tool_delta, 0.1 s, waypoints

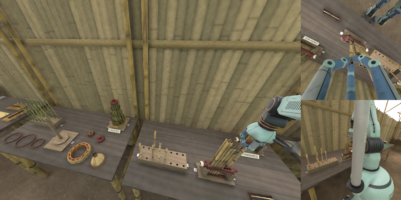R 498 485 295, -2 100 -1, -98 -2 19, 5, tips 0 -8 146, 12 7 146, -9 5 146. Base. Head 11 34. Camera 854, 0 56 83, 100 0 0

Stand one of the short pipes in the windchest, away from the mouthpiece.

R488500506501499500504t500518489i477487483m523490484 B500500500
